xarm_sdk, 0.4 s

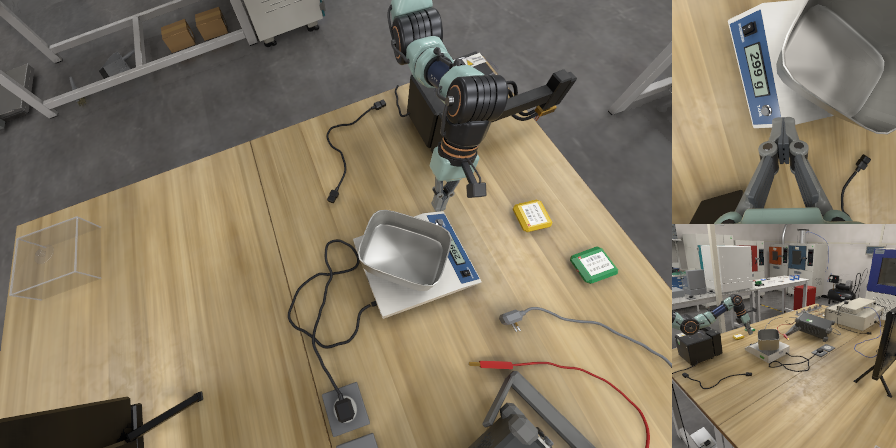R 631 -127 146, 26 -22 -94, -14 -97 19, 0. Base. Camera 870 -353 766, -41 0 -91, 31 94 -14
arm.set_servo_cartesian([630.7, -126.6, 146.2, 168.7, -16.6, -4.7])
arm.set_gripper_position(0)
base.move(0.0, 0.0, 0.0)

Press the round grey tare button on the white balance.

arm.set_servo_cartesian([640.5, -99.9, 80.4, 165.8, -13.7, 2.6])
